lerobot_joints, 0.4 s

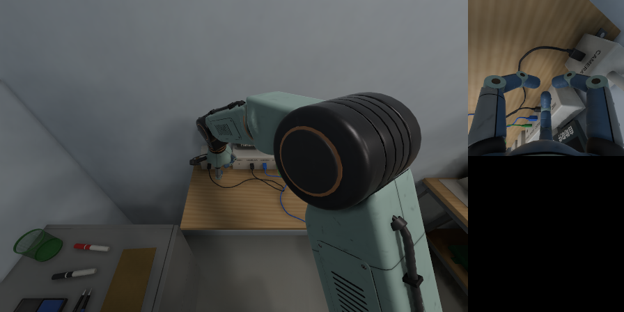R joints -30 27 88 -16 48 44, 515 261 75, 23 -2 -97, 97 -8 23, 22, tips 0 -19 132, 16 9 133, -17 9 133. Torso joints 268. Base. Head 0 44. Camera 55 210 591, 72 0 -70, 0 -100 0
{"j1.pos": -30.1, "j2.pos": 26.8, "j3.pos": 88.2, "j4.pos": -15.8, "j5.pos": 47.9, "j6.pos": 44.0, "grip.pos": 15, "thumb_x.pos": 0.0, "thumb_y.pos": -18.8, "thumb_z.pos": 132.3, "index_x.pos": 16.5, "index_y.pos": 9.4, "index_z.pos": 132.8, "middle_x.pos": -16.7, "middle_y.pos": 9.4, "middle_z.pos": 132.9, "t1.pos": 267.9, "forward.pos": 0.0, "left.pos": 0.0, "turn_left.pos": 0.0, "pan.pos": 0.1, "tilt.pos": 44.1}

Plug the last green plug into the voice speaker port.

{"j1.pos": -20.8, "j2.pos": 19.4, "j3.pos": 98.0, "j4.pos": -14.4, "j5.pos": 46.5, "j6.pos": 45.7, "grip.pos": 16, "thumb_x.pos": 0.0, "thumb_y.pos": -18.7, "thumb_z.pos": 132.2, "index_x.pos": 16.7, "index_y.pos": 9.6, "index_z.pos": 132.9, "middle_x.pos": -16.5, "middle_y.pos": 9.3, "middle_z.pos": 132.8, "t1.pos": 267.9, "forward.pos": 0.0, "left.pos": 0.0, "turn_left.pos": 0.0, "pan.pos": 0.0, "tilt.pos": 44.1}
